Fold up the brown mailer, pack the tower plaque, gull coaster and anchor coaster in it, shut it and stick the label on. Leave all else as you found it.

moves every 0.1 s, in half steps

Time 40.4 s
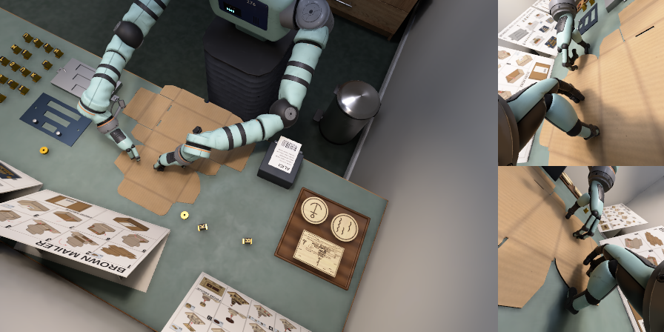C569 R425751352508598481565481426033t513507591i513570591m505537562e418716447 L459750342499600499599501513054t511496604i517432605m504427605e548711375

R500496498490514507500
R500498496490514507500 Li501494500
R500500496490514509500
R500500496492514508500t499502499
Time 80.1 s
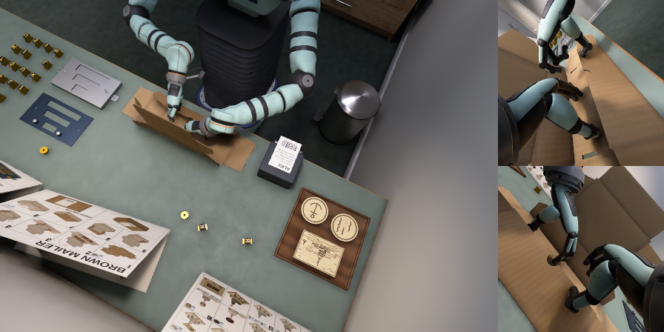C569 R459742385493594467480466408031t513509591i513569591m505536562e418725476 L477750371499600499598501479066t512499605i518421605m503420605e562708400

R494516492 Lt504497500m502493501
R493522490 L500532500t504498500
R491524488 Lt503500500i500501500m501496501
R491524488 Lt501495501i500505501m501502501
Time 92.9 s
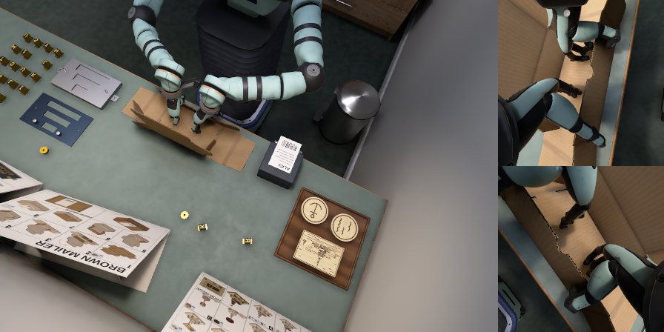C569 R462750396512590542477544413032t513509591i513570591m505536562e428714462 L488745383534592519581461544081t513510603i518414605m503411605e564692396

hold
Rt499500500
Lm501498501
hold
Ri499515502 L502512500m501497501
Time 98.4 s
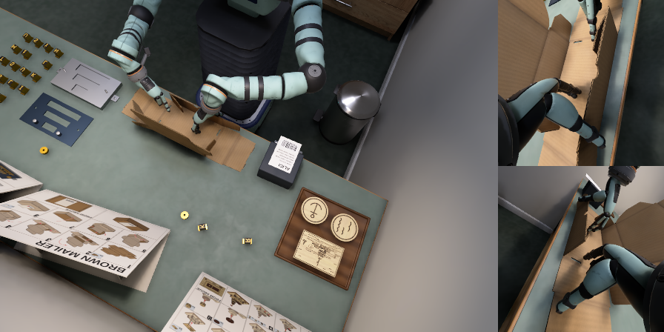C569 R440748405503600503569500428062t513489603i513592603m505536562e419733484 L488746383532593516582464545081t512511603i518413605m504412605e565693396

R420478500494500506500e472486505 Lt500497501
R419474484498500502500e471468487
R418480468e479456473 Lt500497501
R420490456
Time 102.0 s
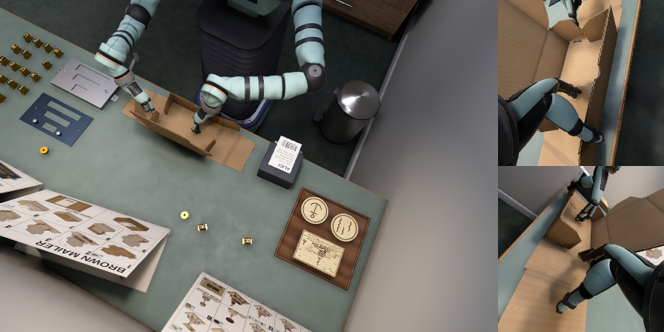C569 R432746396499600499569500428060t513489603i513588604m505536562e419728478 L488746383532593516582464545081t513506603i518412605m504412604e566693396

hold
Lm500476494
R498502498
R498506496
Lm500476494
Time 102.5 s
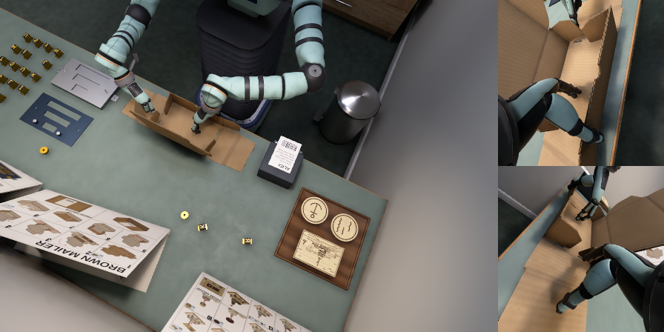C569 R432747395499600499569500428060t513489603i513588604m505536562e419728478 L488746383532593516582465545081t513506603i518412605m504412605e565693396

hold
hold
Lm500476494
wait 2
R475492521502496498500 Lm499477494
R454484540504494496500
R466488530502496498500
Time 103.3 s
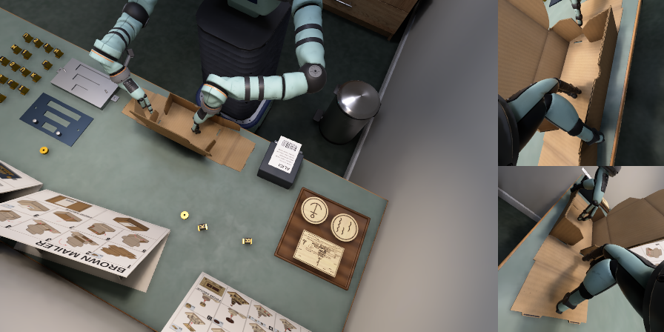C569 R427745400500600500571500430060t513489603i513588604m505536562e415728481 L488746383532594516582465545081t513506603i518412605m504412605e565693396

R486496509
hold
hold
Lm500477494
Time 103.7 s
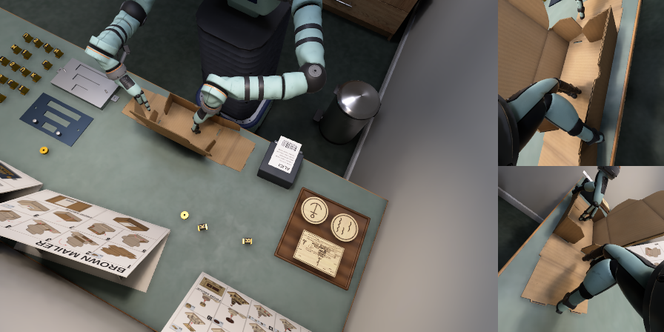C569 R426744401500600500572500430060t513489603i513588604m505536562e414728482 L488746383532593516582465545081t513506603i518412605m503412605e565693396

hold
hold
R492504504500484494500t500505501i499496501e504498496
R487508511499470488500t500509500i499491499
R487510511499466488500t500511496i500486492
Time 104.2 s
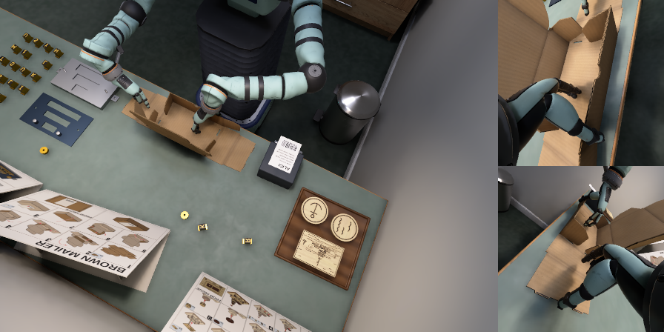C569 R424746403506600500581495441050t513496604i513581605m505536562e414727481 L488746383532593516582465545081t513506603i518412605m503412605e565693396

R487510511499466488500t500513490i500487488
R487510513499466488500t500511490i500493492
R485510513499466488500t500509498i500494500m500500499
R485510511499468488500t500501497i500500498m500501500
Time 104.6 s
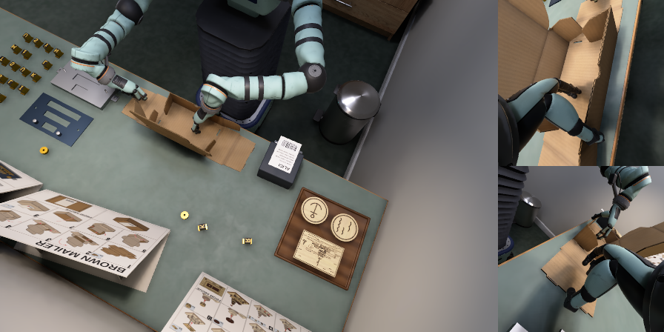C569 R422748406515599502593487465032t513509596i513570597m505536562e413723479 L488746383532593516582465545081t513506603i518412605m503412605e565693396

R489510511499470488500t500502497i500499498m500501500
R492504506500482492500t500509497i501491497m500500499
R496500500500494498500t500499498i500501498m500499500
Rt500501499i500499498
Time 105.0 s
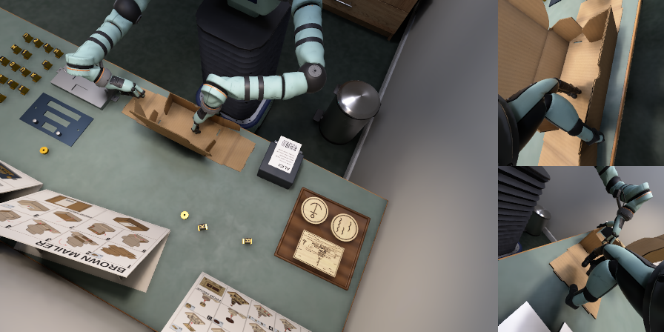C569 R420748408519598503595482476027t513512593i513566593m505536562e412720476 L488746383532593516582465545081t513506603i518412605m503412605e565693396

Rt500507497i501493495m500500498
Rt500498498i500502499m500500501 Lm500477494
Rm500500501
Ri499507501
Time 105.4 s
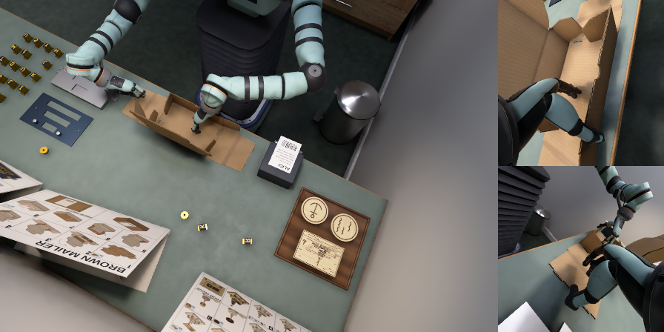C569 R420748408519598503595482476028t513511591i513568592m505536562e412720476 L488746383532593516582465545081t513506603i518412605m503412605e565693396

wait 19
Lm501477494
hold
hold
hold
hold
hold
hold
hold
Lm500477494
hold
hold
hold
R502516496
R504528494
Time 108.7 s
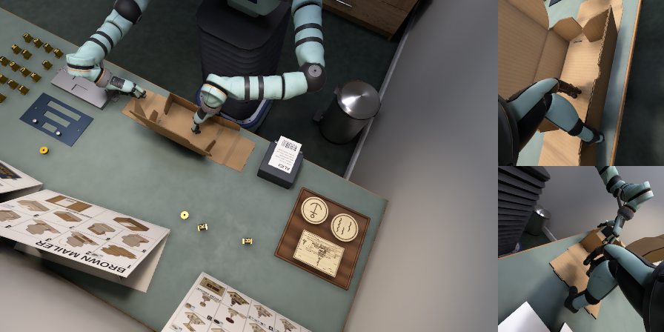C569 R421750407519598503595482476031t513509591i513570591m505536563e413720476 L488746383532593516582465545081t513506603i518412605m504412605e565693396

R506524494
R506514494
R508506496
R512506493t499500500
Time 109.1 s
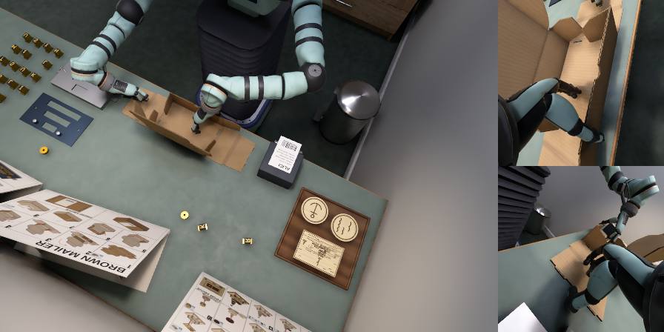C569 R422753407519598503595483476031t514509591i513570591m505536563e414721475 L488746383532593516582464545081t513506603i518412605m503412605e565693396

R510506493 Lt499499500
R506504496498502500500
R504502496490508501500t498500500
R504498496480516501500t498501500
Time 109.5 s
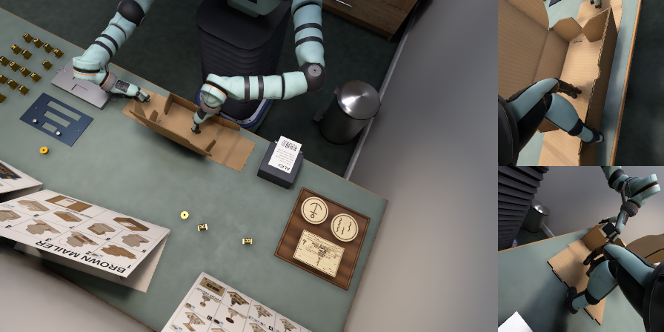C569 R423752406517598499595483474032t514508591i513570591m505536563e415723477 L487746383532593516582464545081t513506603i518412605m503412605e565693396

R502496496480518501500
R502496496484514501500t497502500
R502498496486514501500e513530519
R502498496488514501500t498503499
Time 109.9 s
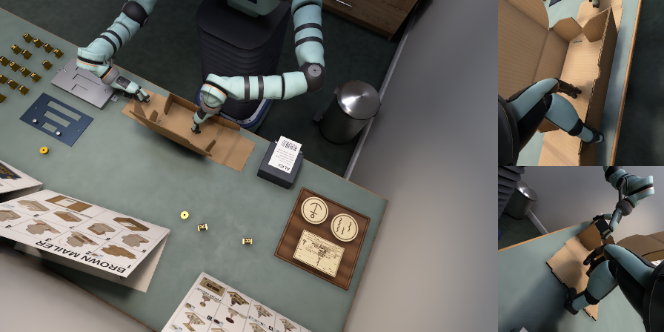C569 R423752405515598484591480464033t513507592i513570591m505536563e416731484 L487746383532593516582464545081t513506603i518412605m503412605e565693396

R502498496488514501500
R502500494488514501500t498504499 Lm501478495
R502500494488516503500
R502498494490516503500 Lt500499500
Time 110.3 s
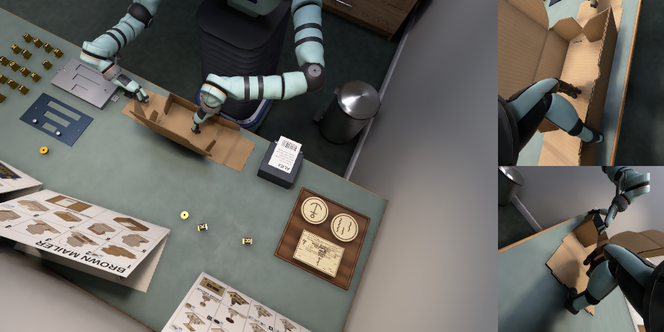C569 R423752405510596473587478456032t512508592i513570591m505536563e419736488 L487746383532593516582464546081t513506603i518412605m503412605e565693396

R504498494490516503500t499504498
R504500494490516503500
R504500494490516503500
R504500494490516503500
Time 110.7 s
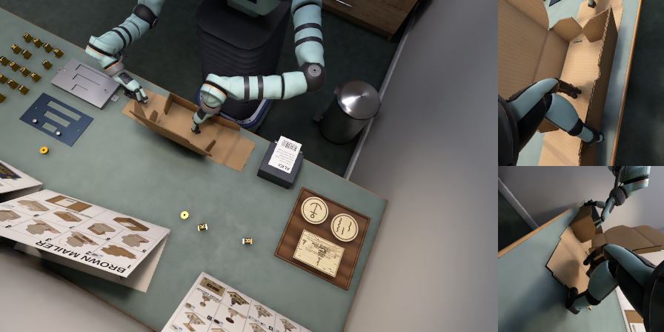C569 R422751404504594466581477447032t511509591i513570591m505536563e422741492 L487746383532593516582464546080t513506603i518412605m503413605e565693396

R504498492492516502500 Lm501477494
R504498492494518502500t501504498
R504498492492518502500 Lm502477494
R506496494492516500500
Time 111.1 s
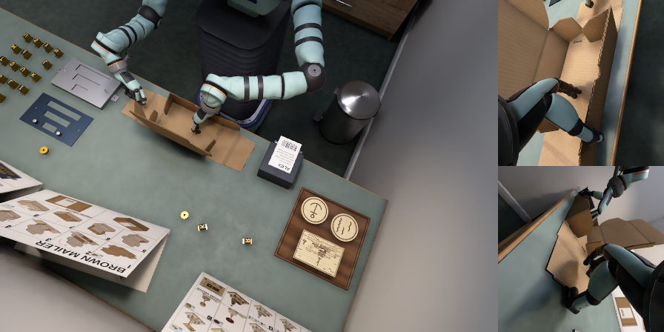C569 R421751403497592460574475438031t512509591i513570591m505536563e425744495 L487746383532593516582464546080t513505603i518412605m503413605e565693396

R508486494494508496500e501506510
R510478493494500492500e484496505
R516466491493496482500t502503498
R519458487493496472500 Lm502476494
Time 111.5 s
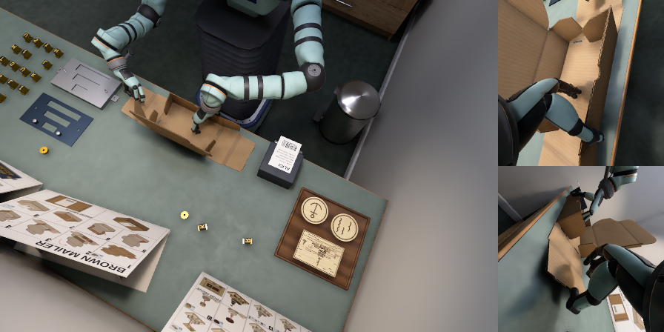C569 R422746403502590456571468438031t510509591i513570591m505536563e423744497 L487746383532593516581464546080t513505603i518412605m503413605e565693396

R523466485495494472500t504503498
R523476485499492474500t504503499
R523484485503492476500t505503499 Lm503476494
R523488485503492478500
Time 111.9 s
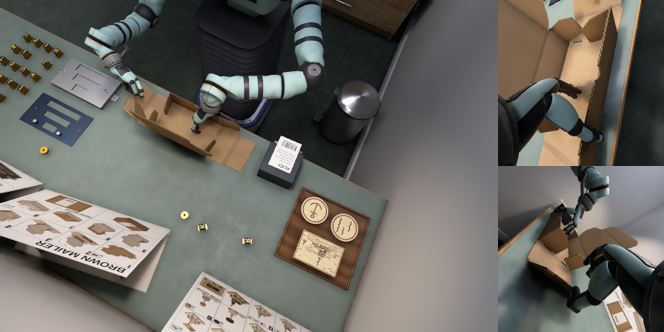C569 R426739402521587456567454441029t510512590i513570591m505536563e421741493 L487746383532593516581464546080t513505603i518412605m503412605e565693396

R527492483507492480500t506500500
R527496483511490483500t506498500
R525498483511490487500t506496501
R527498485511492487500t506495501
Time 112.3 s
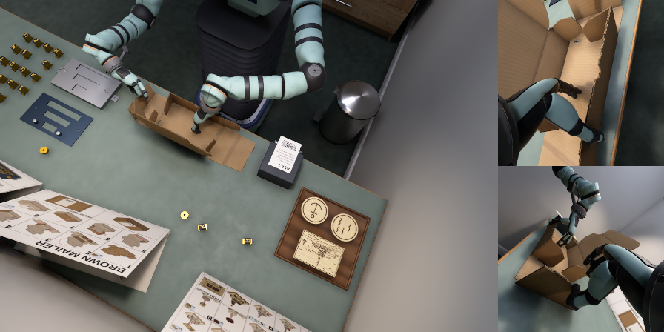C569 R431736399534587464566451443027t512513590i513570591m505536563e420737488 L488746383532593516582465546080t514505603i518412605m504412605e565693396

R535502482508494492500t505495501
R541506478t504494501
R541510478e531508486
R535512482t500497500 Lm502476493
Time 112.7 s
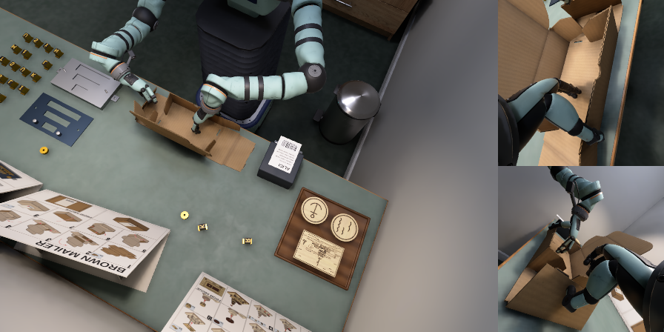C569 R440737395538587468566450443032t516508591i513570591m505536563e424737484 L488746383532593516582465546080t514505603i518412605m504412605e565693396

R527514485t499499500e512504497
R517512489e496500504
R492498502t498501500e484496509 Lm501476493
R469486516502500502500t498501500 Lt498500500
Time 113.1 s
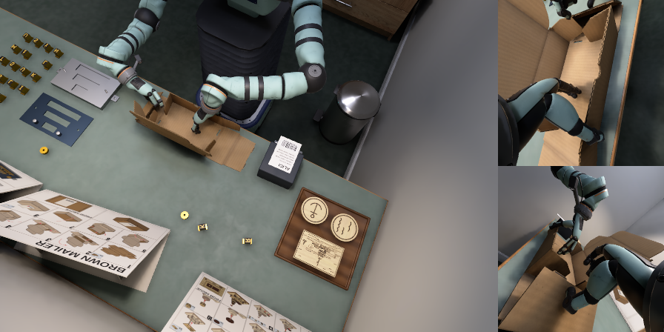C569 R443738394538587468565450443033t515507591i513570591m505536563e424737485 L488746383532593516582464546080t514505603i518412605m504412605e565693396

R456504534511498511500t498502500
R452532547519498521500t498502500
R470550532523498525500
R490556509523498525500
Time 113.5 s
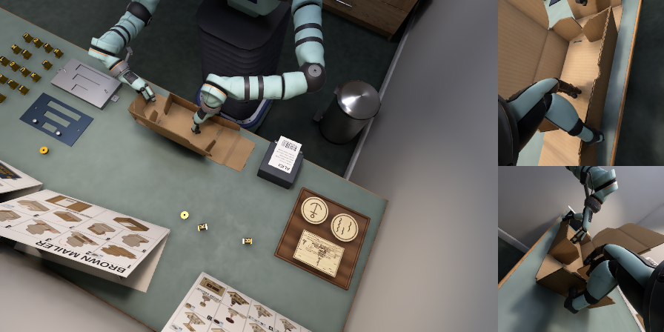C569 R434744402525594479572467439031t513509591i513570591m505536563e416736489 L488746383532593516581464546081t513506603i518412605m504412605e565693396

R506550494519500521500
R515538489513500515500
R515526489509500510500
R510510491
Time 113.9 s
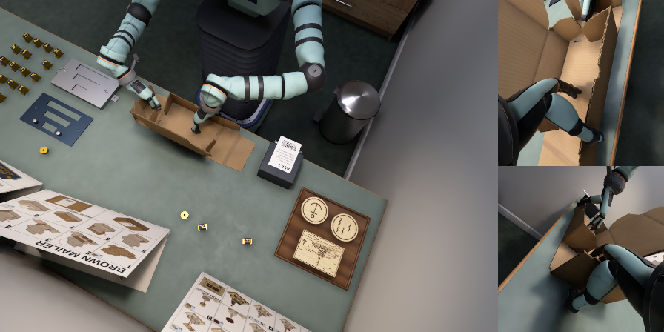C569 R436753401513598489575483436031t513509591i513570591m505536563e417734487 L488746383532593516582464546081t513506603i518412605m504412605e565693396

R508504494500500500500 Lm501476494
R508504494
R508504496
R506502496
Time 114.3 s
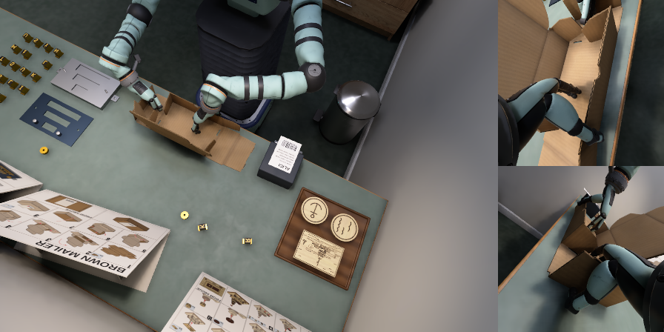C569 R437753401513599489575483436032t512508591i513570591m505536563e418734486 L487746383532593516582464546081t513506603i518412605m503412605e565693396

R506494494
R508486494498500496500
R508476494
R512470493498500496500t501502499e504496492 Lt500499500
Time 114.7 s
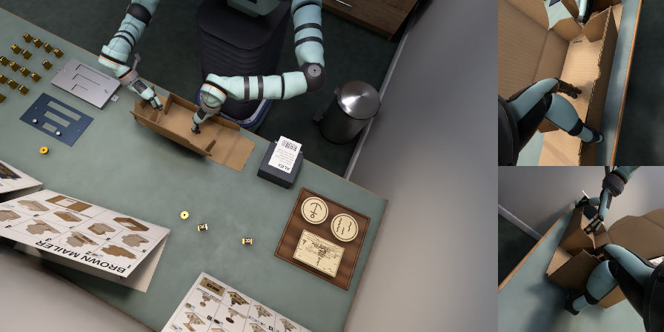C569 R438750400514598488575482436033t512507592i513570591m505536563e417734486 L487746383532593516582464546081t513506603i518412605m503413605e565693396

R516468491498500496500t501503498e505496490
R517468489498500496500
R521472489498500496500t501504498
R519480489t501504499 Lm502475493
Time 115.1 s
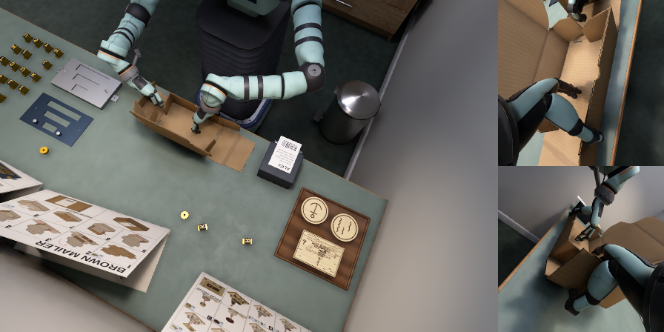C569 R440743399516598487575480437033t512507591i513570591m505536563e418732484 L487746383532593516581464546080t513505603i518412605m503412605e565693396

R506500496t502504499
R488516503
R474516509493500490500t502503499
R469508514485500481500 Lm502475493
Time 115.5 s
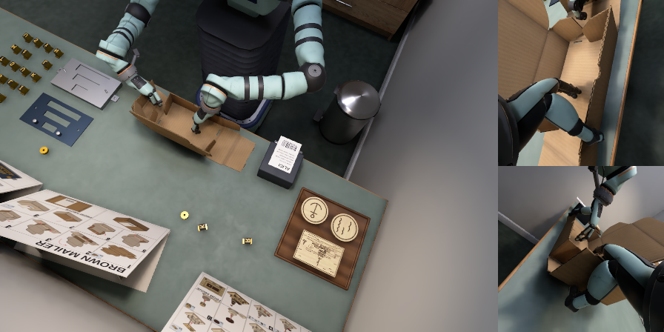C569 R438744400519597485574476437029t513511590i513570591m505536563e417733486 L487746383532593516582465546080t514505603i518412605m504412605e565693396

R469498514479500475500
R475492511479500475500t500498500 Lt499500500
R484494507487502485500t499497501
hold
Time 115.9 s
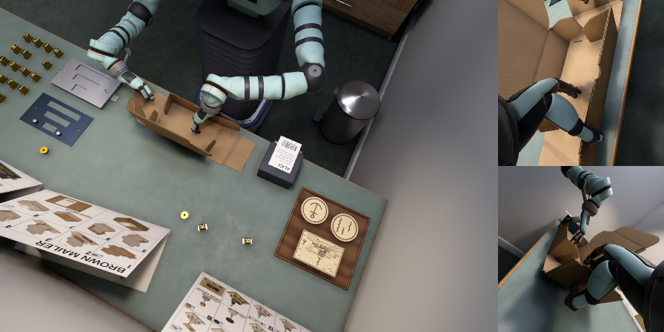C569 R433743402534590472568456442029t514511591i513570591m505536563e417738492 L488746383532593516582465546081t514505603i518412605m504412605e565693396

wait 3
Lt498500500m501475492
hold
R498500498500500498500
R498498498491498488500
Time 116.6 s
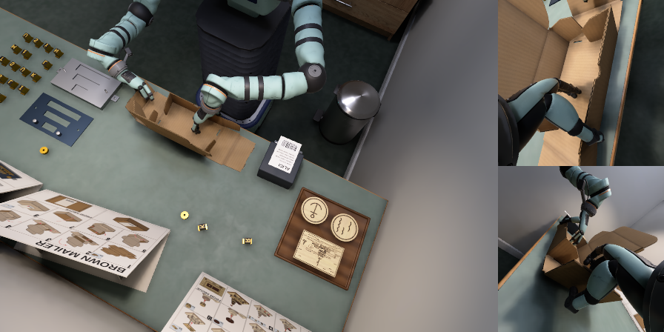C569 R433743402534590471568456442031t513509591i513570591m505536563e417738492 L488746383532593516582464546081t513506603i518412605m504412604e565693396

R498496500483500479500 Lm500475493
R500498500487500485500
Lm500476493
hold
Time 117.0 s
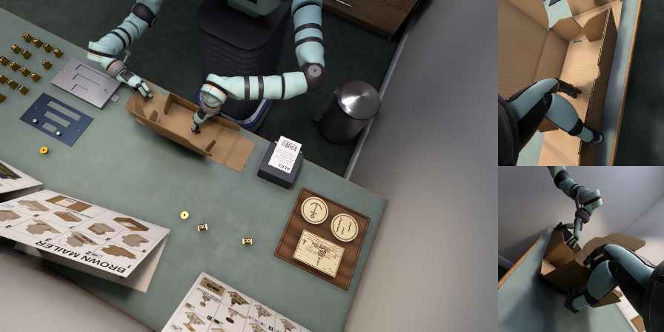C569 R434742402543583464563444446031t513509591i513570591m505536563e420740493 L488746383532593516582464546081t513506603i518412605m503412604e565693396

hold
Lm501476494
hold
Lt500499500
Lm501477494
hold
R498500498
hold
hold
hold
Lm500477494
Lm500478495
hold
hold
hold
hold
Lt499500500m501478495
hold
hold
hold
hold
hold
hold
hold
hold
Lm501479495
Lm501479496
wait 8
Lm501478495
hold
hold
Rt500499502i500502503m500500502
Rt501495508i501507510m499502514
Rt502488512i502514513m498518534
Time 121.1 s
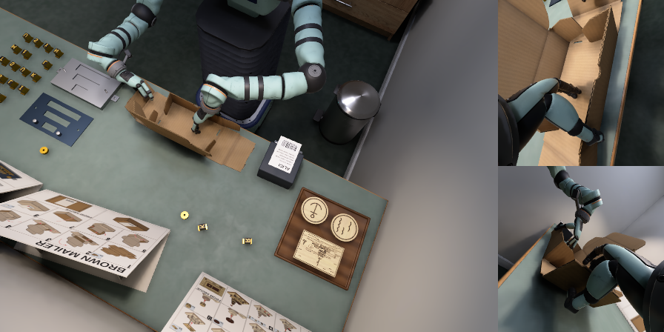C569 R434742402543583464563444446036t513506596i513575598m505536571e420740493 L487746383532594516582465546081t513506603i518412605m504412605e565693396

Rt498483510i504515509m498538538 Lm501477494
Rt500486505i505511503m499546529
Rm500539511
Rt500497499
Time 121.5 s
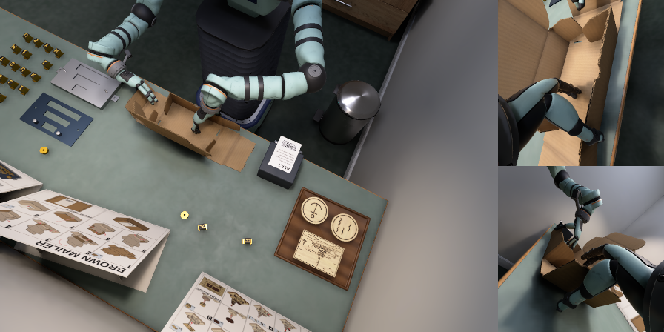C569 R434742402543583464563444446080t513491604i518589604m503583606e420740493 L487746383532594516582465546081t513506603i518412605m504412605e565693396

Rm500510499
hold
hold
Lm500477494
hold
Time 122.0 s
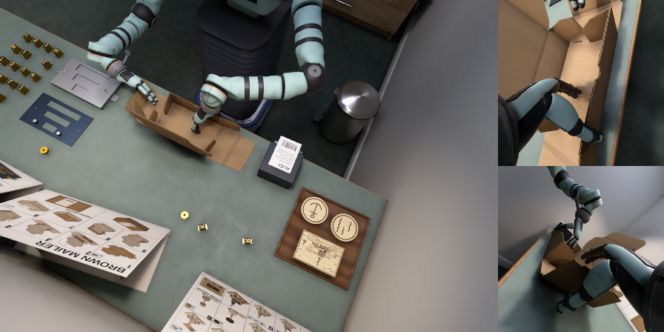C569 R434742402543583464563444446080t512490603i518589604m503589605e420740493 L487746383532594516582465546081t513506603i518412605m504412605e565693396

R498502494498500496500
R497508478487500485500
R498510468483500479500 Lm501476494
R509506474489500487500
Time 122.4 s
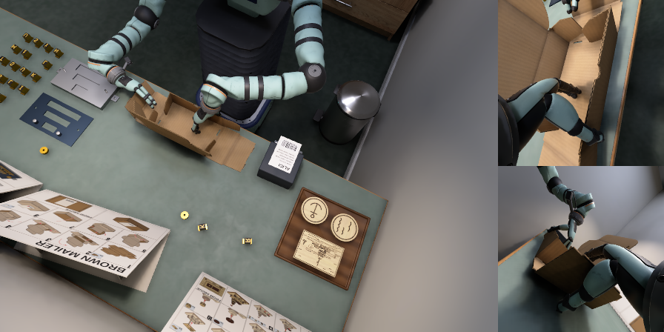C569 R434743398551575458557434452080t513490603i518589604m503589605e423740490 L487746383532594516582465545081t513506603i518412605m503412605e565693396

R519504483
R523504487
R523500487498502502500
R519490483494504504500t501499500e502502498 Lm501476493
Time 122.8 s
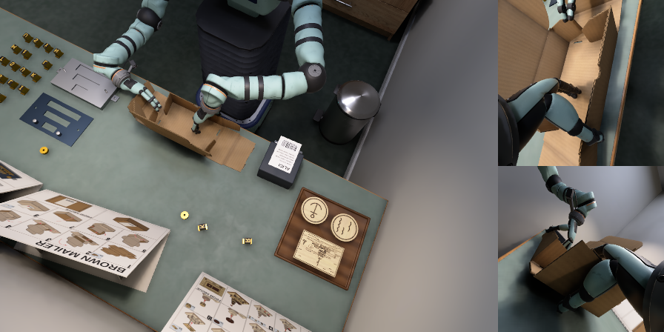C569 R439742395550575456557433452080t512489603i518589604m503589605e425741489 L487746383532594516582465546081t513506603i518412605m503412605e565693396

R515476481490504505500
R513466481484506503500
R515464479480506499500e508504500
R519466477478508495500t500503501e506504502
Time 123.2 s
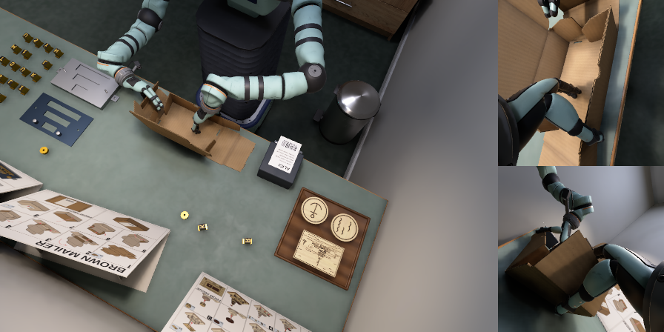C569 R442735390547569445556428459080t513487602i518589604m503590605e426741488 L487746383532594516582465546081t513506603i518412605m503412605e565693396

R519470477474508491500t500504501e512506503
R519478477473508489500t500505501e518508501 Lm501475493
R517486477478510491500e520508499
R511492485488506495500t498506501
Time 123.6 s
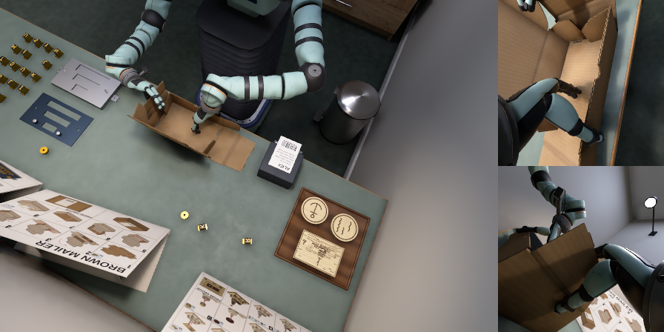C569 R446730386547555431549419468080t515488602i518589604m503590605e429742489 L487746383532593516582465546081t513506603i518412605m503412605e565693396

Rt498506501 Lm501475492
R500500496t498507501
Rt498506501
hold
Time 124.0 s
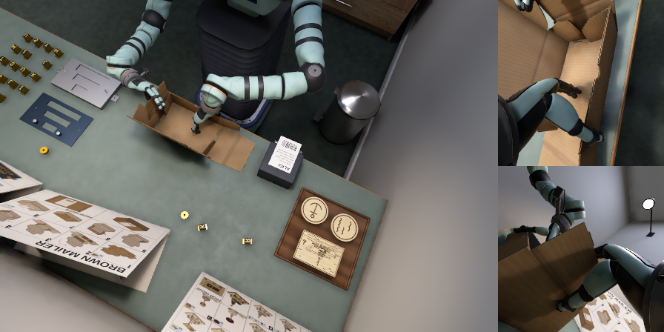C569 R446730386547554430549418469080t513491603i518589604m503590605e430743489 L488746383532593516582464546081t513506603i518412605m503412605e565693396

Rt498503500
hold
hold
hold
Lm501475493
hold
hold
hold
Rt500503501
hold
hold
Lm501476493
Rt501504501
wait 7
Lm501476494
hold
Rt501503500
hold
hold
hold
hold
hold
hold
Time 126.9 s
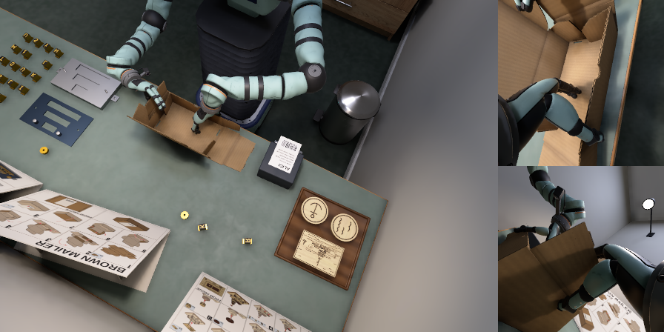C569 R446730386547554430549418469080t513492602i518589604m503590605e430743489 L487746383532593516582465546081t513506603i518412605m503412605e565693396

R504502496502498502500t500509503i500493501m500497500 Lm501476493
R506502494504498506500t500507502i500487501m500491500e486492497
R504504494504500508500i500485501m500488500
R502506496504500508500t500504501i500489500m500488500
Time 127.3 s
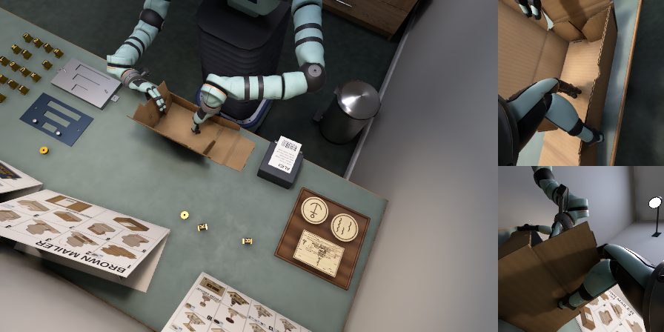C569 R447730385545558432552421467071t513494604i518575605m503580605e428742488 L487746383532593516582464546081t513506603i518412605m503412605e565693396

R500508496506500508500i500495500m500489500
R498508496506500508500t500508501m500501500
R500508498506498508500t500510501i500498500m500503500
R500508498507498510500t500512501i500496500m500502500 Lt500499500
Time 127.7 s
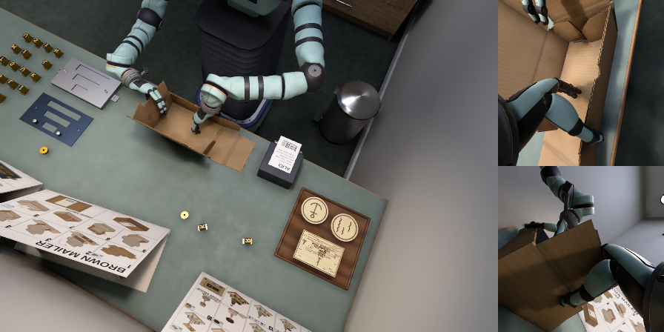C569 R446732385541564435558427464063t512499604i518571605m503577605e426740488 L487746383532593516582464546081t513506603i518412605m503412605e565693396

R500508496509500514500 Lt500499500
R502506496511500515500t501509501i500497500m500497500 Lt500499500
R502508496511500515500t500508500i500497500m500497500 Lt500501500
R502510496511500517500 Lt500501500
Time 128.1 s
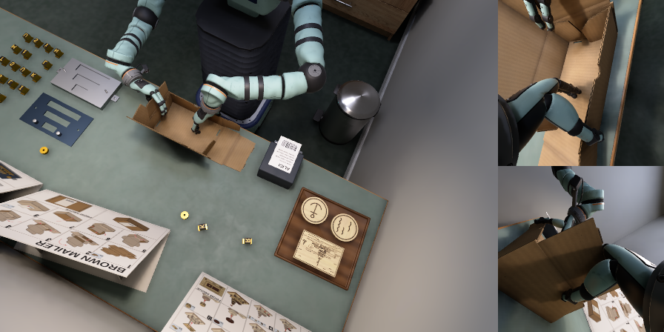C569 R446733385533573440566437459054t512505605i518567605m503575605e422738487 L488746383532593516582464546081t514506603i518412605m503412605e565693396

R504512496515500523500t500507500i500497500m500498500
R504516496517498527500t501507500i500497500m500497500 Lt500499500
R506518494517498527500
R506520492518500529500t502508500 Lm501477494
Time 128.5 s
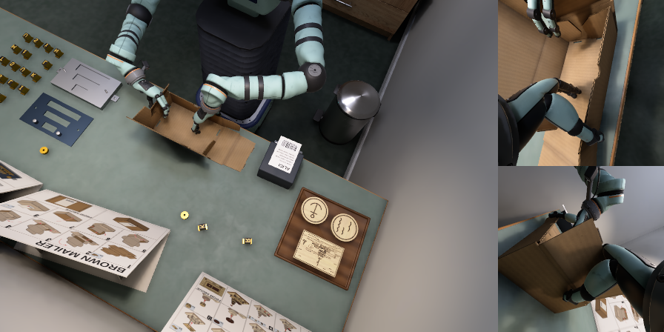C569 R447735385517585450577457452051t511505605i518565605m503572605e418733484 L488746383532593516582464546081t514505603i518412605m503412605e565693396

R506520492515500523500t503509500i500499500m500498500
R504518494511500515500t504510500i500498500 Lt499500500
R500516494t504512500
R500512494t505511500 Lm502477494
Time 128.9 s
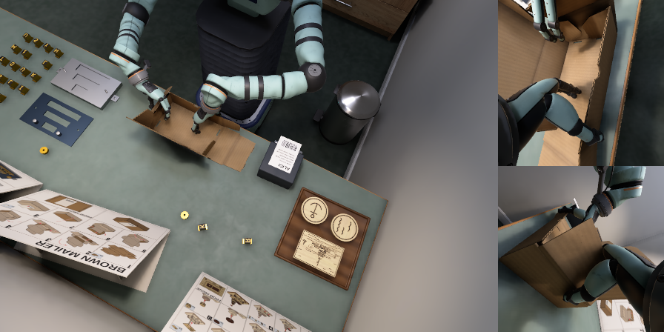C569 R447737385508589456580468450049t510505604i518563605m503570605e416729481 L488746383532593516582465546081t513505603i518412605m503412605e565693396

Rt505508500i500501500
Rt505506501i499503500m500501500
Rt505505501
Rt504504501m500502500
Rt503505500i500502500
